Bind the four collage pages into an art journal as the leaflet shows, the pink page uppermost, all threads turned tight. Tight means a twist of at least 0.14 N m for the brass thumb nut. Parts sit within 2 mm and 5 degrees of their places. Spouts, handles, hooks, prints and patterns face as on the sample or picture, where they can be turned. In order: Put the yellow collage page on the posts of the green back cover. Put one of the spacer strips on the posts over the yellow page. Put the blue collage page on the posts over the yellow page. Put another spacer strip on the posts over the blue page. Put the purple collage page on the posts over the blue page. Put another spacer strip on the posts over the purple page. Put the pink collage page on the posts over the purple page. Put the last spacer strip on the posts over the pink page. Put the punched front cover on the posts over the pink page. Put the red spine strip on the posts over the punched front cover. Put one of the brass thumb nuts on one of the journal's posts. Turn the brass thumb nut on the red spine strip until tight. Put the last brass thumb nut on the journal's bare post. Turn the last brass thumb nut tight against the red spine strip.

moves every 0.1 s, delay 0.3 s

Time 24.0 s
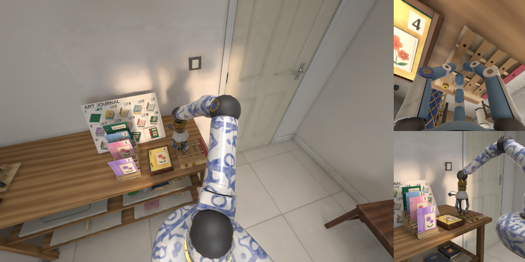C545 R477680399498600499596502528017t500484646i515508647m486508647e521572348

hold
Rt500494499i496498500m504498500
hold
Rt500493499i496498500m504497500
Rt500491501i496498500m504497500
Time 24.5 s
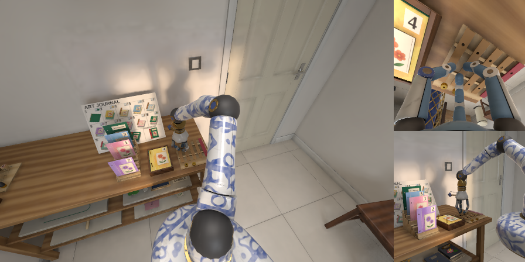C545 R477681399500600500596500528017t500484646i515508647m486508647e520572348

Rt500490501i496498500m504497500
Rt500489501
Rt500491500
Rt500494500
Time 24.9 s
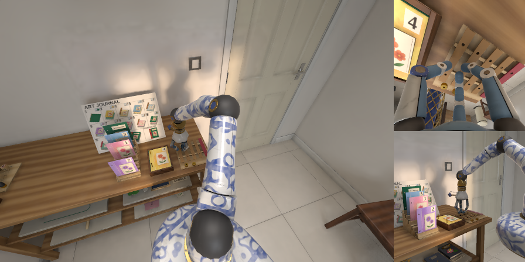C545 R477681399500600500596500528017t500473646i510506647m490505647e520572348

hold
hold
hold
R500504499
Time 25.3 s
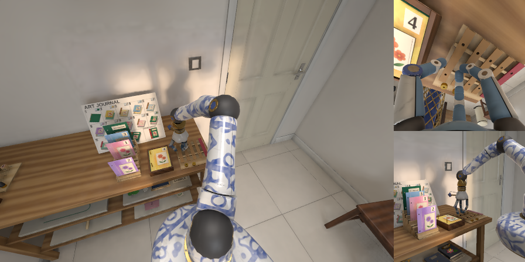C545 R477681399500600500596500528021t500463646i508504647m492504647e520572348

R499508498e503507504
R498510498e504509505
R499511498e504510505
R499510499e504509504
R500508500e504509504
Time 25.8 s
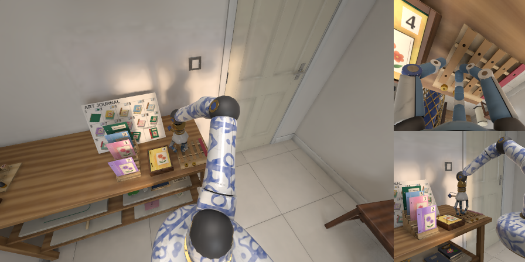C545 R477683398500600500596500528021t500462646i508504647m492504647e521573349

R500506500e504508503
R500505500e505508503
R500504499m501500499e505507503
R500502500e504505502
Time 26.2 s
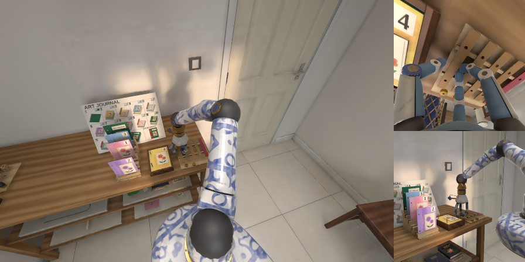C545 R477687398500600500596500528021t500462646i508504647m492504647e522577350

R500501500e503503501
Re501501500
hold
hold
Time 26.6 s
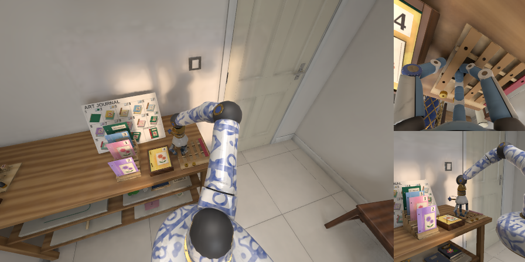C545 R476688398500600500596500529021t500462646i508504647m493504647e524580351

Rt500502500i497498500m502499500
Rt500504500i496498499m504498500e502503501
Rt500505500
Rt500504500i497498499
Rt500504500
Rt500505500
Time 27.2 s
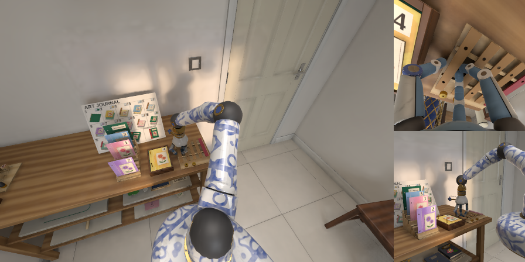C545 R477688398500600500596500528018t500464646i507504647m493503647e525580352

Rt500501500
Rt500503499i493497496m507497496
R500500500t500506498i489494493m511494493
Rt500508497i486493491m514493491
Ri487494492e503503501
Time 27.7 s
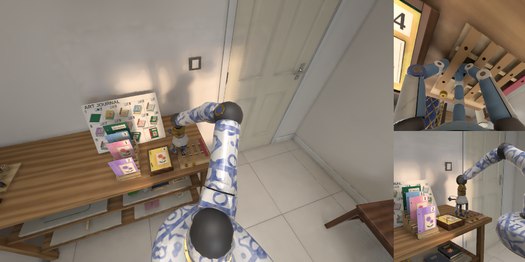C545 R477688398500600500596500528014t500469647i507503648m494503648e525580352

Rt500508497i487494492
Rt500508498e504504501
hold
hold
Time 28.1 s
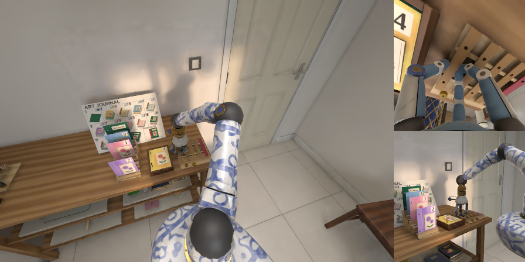C545 R476688398500600500596500529012t500470646i506502647m495502647e526581352

hold
hold
R500498500
R500496500
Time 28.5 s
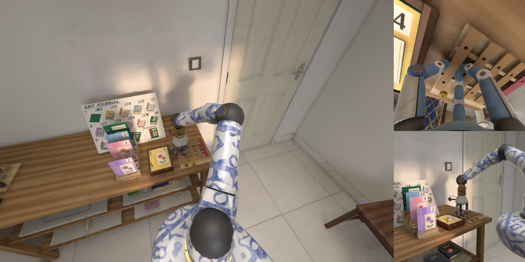C545 R477688398500600500596500529012t500470646i506502647m495502647e527582352

R499492499
R496487498
R490481496
R482476494
R472475491
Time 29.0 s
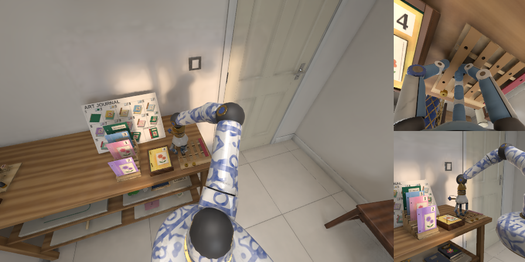C545 R476687398500600500596500529012t500470646i506502647m495502647e527581351

R465478488
R459482485
R456488484499500500500
R456493485
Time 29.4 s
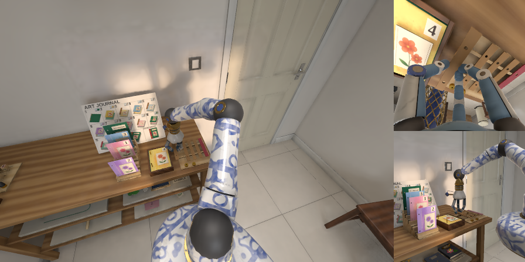C545 R469678396500600500596500529012t500470646i506502647m495502647e523576350

R460496486
R469498489
R479499492
R490499496
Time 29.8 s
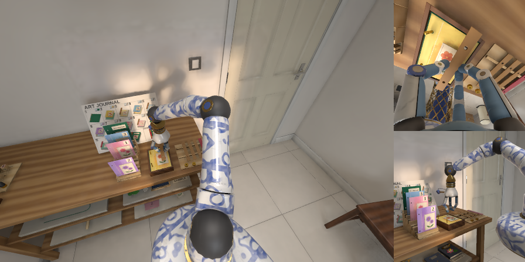C545 R451672390500600499596500529012t500470646i506502647m495502647e512574350

R497499499
hold
hold
R498502496500500502500
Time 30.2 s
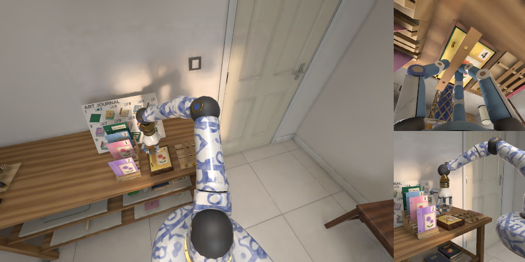C545 R442671386501600499596500529012t500470646i506502647m495502647e506575351

R496503492500499503500
R495503490500499503500
R494504491500499503500
R495505494
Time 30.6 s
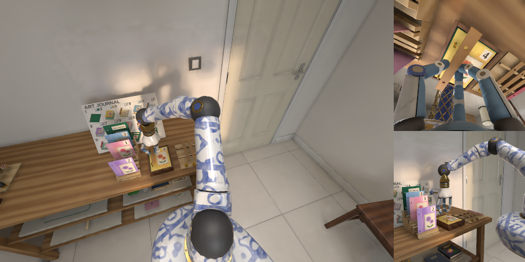C545 R441672385499600499596501529012t500470646i506502647m495502647e506575351

R497505496
R499505498
R499505499
R500505500
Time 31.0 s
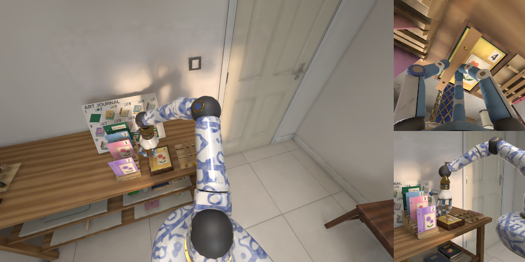C545 R439674382496600499595504530012t500470646i506502647m495502647e506574350

R500506500
R500507500
R500507500
R500507500
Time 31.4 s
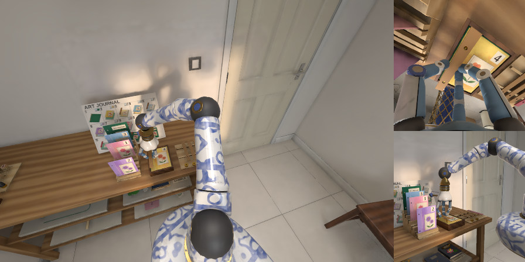C545 R438676382496600499595504530012t500470646i506502647m495502647e506575351

R500507499
R500505499
R500503500
hold
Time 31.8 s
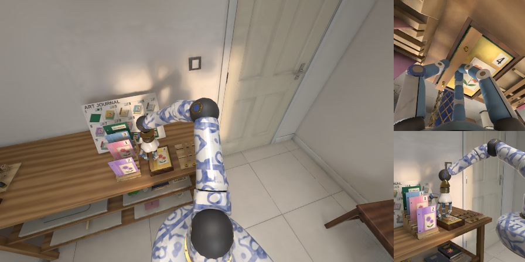C545 R438679382496600499595504530012t500470646i506502647m495502647e505577352

hold
R500500500
hold
Rt500506498i490495494m510495494
Rt500502499i496498498m503498498
Rt500499500i501500500m499500500
Rt500499500i501501500m499501500
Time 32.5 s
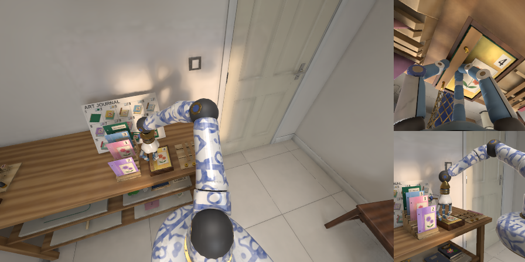C545 R438680381496600499595504530012t500470646i506502647m495502647e505578352

Rt500498500i502501500m499501500
Rt500498500m498501500
Rt500495500i505503500m494503500
Rt500496500i509506499m490506499
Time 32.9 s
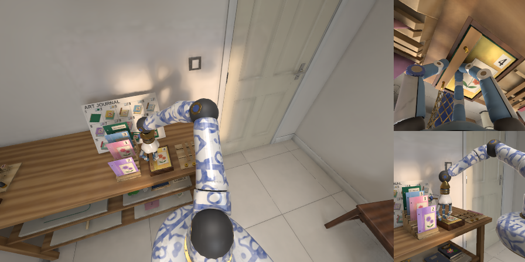C545 R438680381496600499595504530016t500468646i508503647m493503647e505578352

Rt500499500i513508500m487509500
Rt500502500i510507500
Rt500504500
R499500500t500504500m497502500
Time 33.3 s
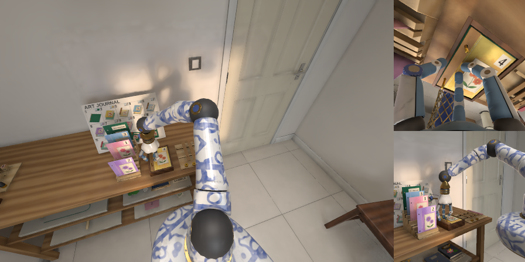C545 R438680381496600499595504530028t500464646i513507646m487506646e505578352

R499500499t500505500
R499499499t500505500m498501500
R498497500t500505500m499500500
R498494500t500504500
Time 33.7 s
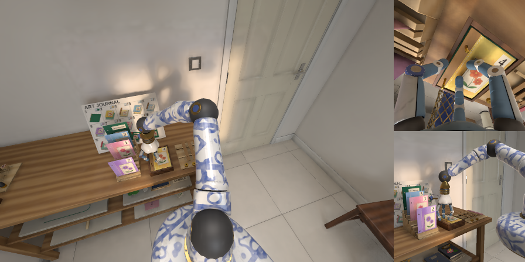C545 R438680381496600499595504530038t500468646i521512647m479512647e505578352

R499491500501499501500t500503500
R501487501502497504500
R503484503504494507500
R504483506506489511500
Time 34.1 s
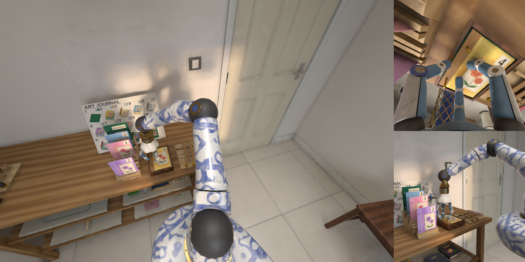C545 R437679381495600500595504530035t500474646i522512647m478512647e504577352

R505484508508486514500
R506484510510484517500
R507484511510482519500
R505485511510482520500e553519497
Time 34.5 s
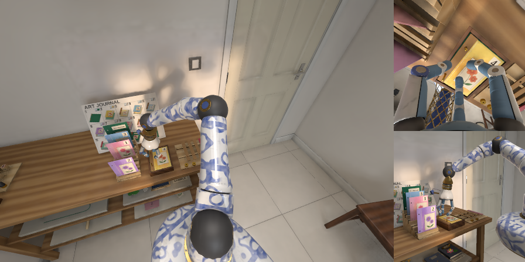C545 R438672383483598506590513542034t500475646i522512647m478512647e512573350

R503485512510482520500e552530499
R499484511511482520500e548539500
R496483510511482520500e540541500
R492482510510482520500e531541500
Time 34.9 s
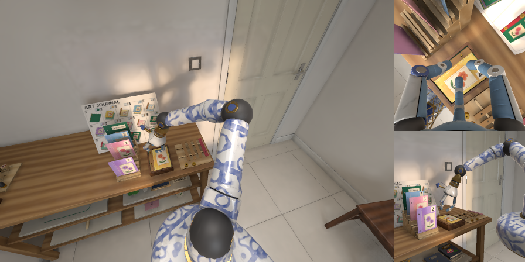C545 R439665388455588512571527565034t500475646i522512647m478512647e531575347

R490481510510482520500e521542502
R488481510511481520500e515545503
R488482510511481520500e508543504
R487485508510482520500e498530506
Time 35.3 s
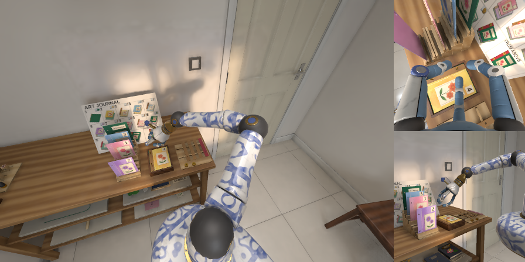C545 R436657392429570510542531585034t500475646i522512647m478512647e547591347

R484486506510482520500e487513509
R482489503511481520500e480505511
R481491501511481520500e474505513
R480493500511483519500e470507514
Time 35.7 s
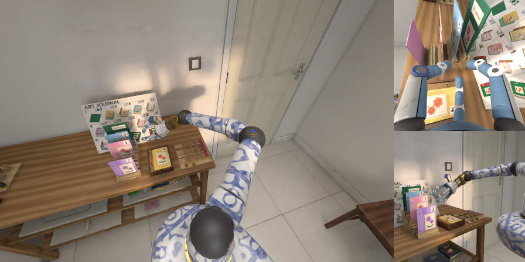C545 R431649396411546498510524597034t500475646i522512647m478512647e550606349

R481495499510485517500e468505513
R485496499507489513500e472502510
R490497499505492509500e478501507
R496498499503496505500e490502503
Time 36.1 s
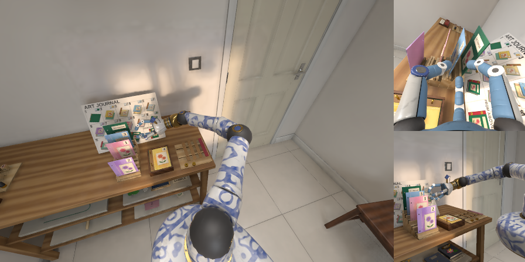C545 R423645396405523480481507598034t500475646i522512647m478512647e540608354

hold
R500500500
hold
R499500500t500502500i497498500m503499500
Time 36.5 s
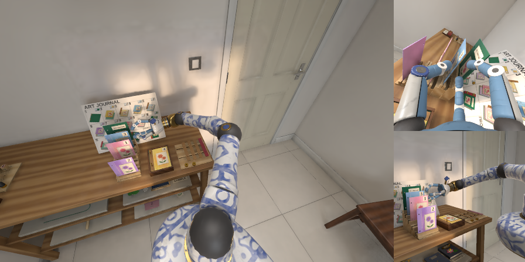C545 R419643396405514471471498596034t500475646i522512647m478512647e531609357

R495500498t500505500i495497500m505498500
R489501497499500500500
R485502496t500505500i496498500m504498500e488496503
R484503495t500502499i496498498m504498498e486493503
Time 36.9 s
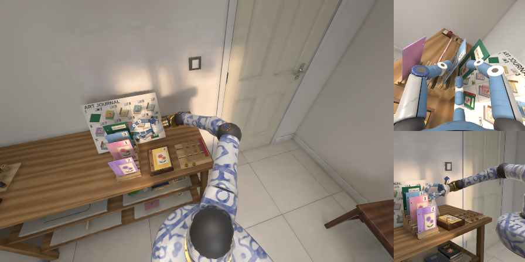C545 R419643396405514472471498596032t500476646i521512647m479512647e531609357

R485502495t500507497i490494495m510494495e486493503
R488502496t500501500i497499499m502499499e490496502
R491501497t500505499i494497498m506496498e493496501
R493500498t500508497i491495495m509495496e494497501
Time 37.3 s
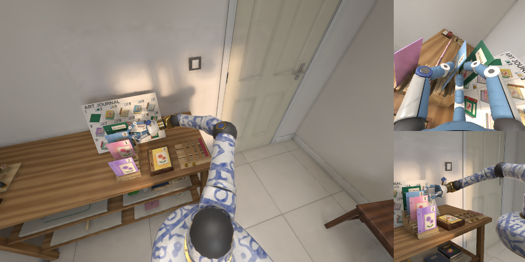C545 R413644394405514471471499596020t500481646i515509646m484509646e527608358

Rt500498501i505503502m496502502e495497501
R499500499
Rt500493503
Rt500497501i504502502m496502502
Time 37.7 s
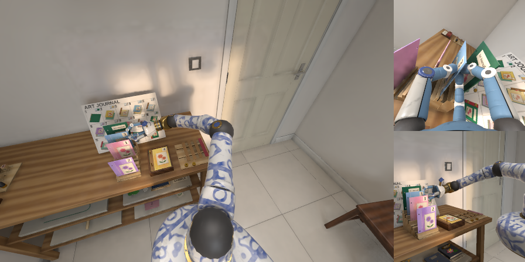C545 R409645393405514472471499596003t500488644i507504642m493504642e523607359

Rt500505502i499499501m501499501
Rt500512496
Rt500513495m502499500
Rt500515493
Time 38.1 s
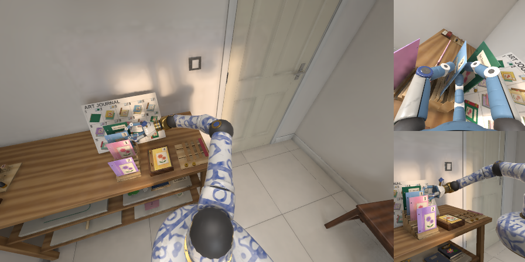C545 R409645393405514472471499596020t500481647i516509646m485509646e523606359

Rt500512494
Rt500511494i499498499
Rt500512493i499495498m501497499
Ri499492498m501495499
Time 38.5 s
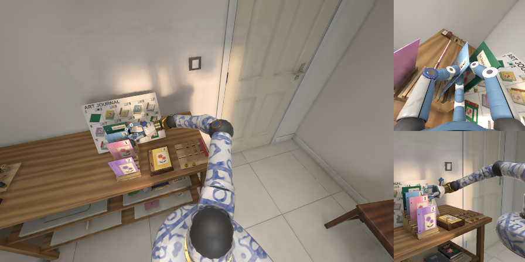C545 R409645393405514472471499596010t500495643i514509647m486509647e523606359

Ri498490498m501493499
Ri497489497m501491498
Rm502490498
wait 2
R500496499500504501500e506493498
R501492497500509501500e515485495
R502489495500513501500e522484493
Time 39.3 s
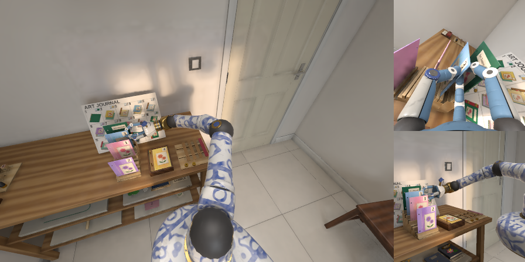C545 R409645393405514472471499596008t500496643i513510647m486509647e523606359

R503488495500514500500e524487492
R505488497500514500500i500498500m500499499e526488490
R509488498500514500500i500497499m500498498e525490490
R518491501500511500500i499496499m499497498e525491489
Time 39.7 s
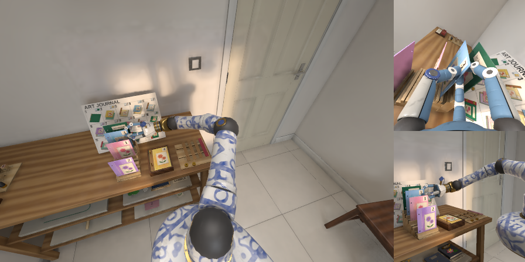C545 R409643392402513483482499598008t500496643i514509647m486509647e528601357

R527493505500507501500i499493498m499493498e524491488
R536495509500504501500i498490497m501491498
R542497512i497489496m503490498
R544499513498500499500
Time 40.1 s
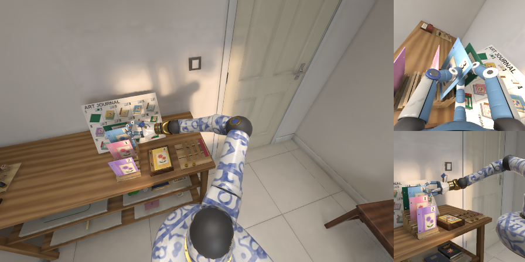C545 R413638392401513502502499600009t500499642i514511647m486511647e539597353

R543500513496500498500
R538502510492500497500
R531504507488500495500
R524507504482501493500
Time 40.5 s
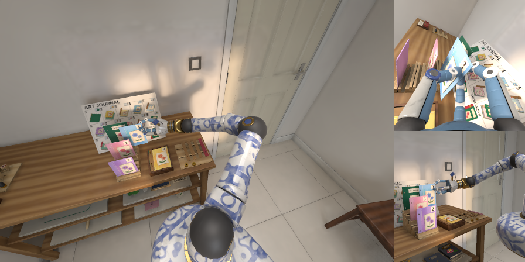C545 R430637396401513506506500600008t500498642i514509647m487511647e548592347

R519510501478501491500
R517511500475502490500
R516511500474502489500e486485500
R515511500474502489500e490493502
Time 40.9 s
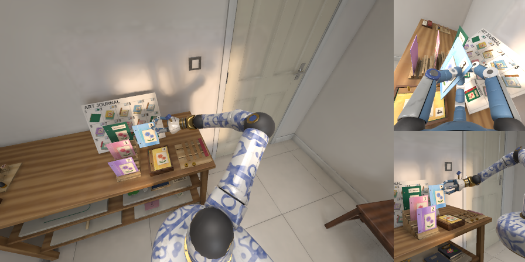C545 R444639399402520504507517598008t500498642i514509647m487510647e549584343

R516512500474502489500e494500504
R516514500474502490500e496505505
R516516500474502490500e495509507
R516519500474502489500e495515510
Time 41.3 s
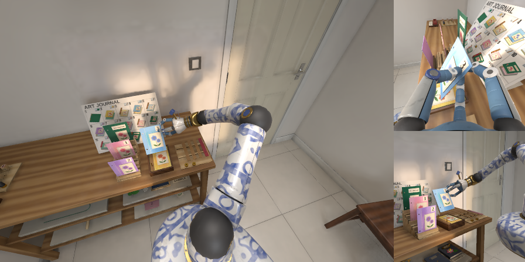C545 R451644399406534496515550585008t500498642i514509647m487510647e545578343

R515521500474501489500e496520511
R515524500474502490500e496524512
R515527500474502490500e495529513
R514528500476502490500e491528513
